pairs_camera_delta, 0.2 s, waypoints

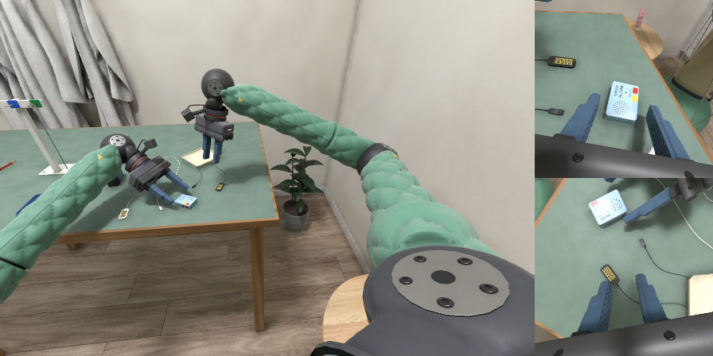R -173 -63 715, -20 87 45, -82 -39 41, 31. L -267 45 685, 78 62 7, -35 53 -77, 58. Camera 456, 0 -83 -56

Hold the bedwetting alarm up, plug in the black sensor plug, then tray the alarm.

R: position x=+0 y=+0 z=+0 | L: position x=+5 y=+11 z=+5 rotation rx=+0.0 ry=-0.1 rz=+0.0
